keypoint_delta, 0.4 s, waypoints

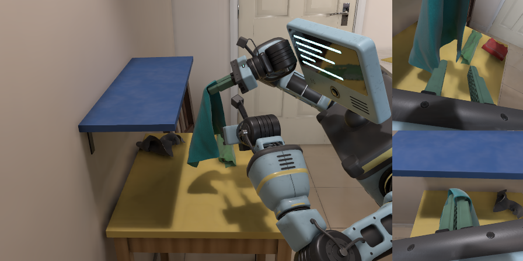R 31 373 1038, -90 43 5, -5 -22 97, 2. L 83 488 968, -24 47 85, 97 1 26, 35. Base. Camera 715, -2 44 90, 100 5 0

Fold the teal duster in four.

R500500500500501496500499504 L498507505498498500506499503 B500500500
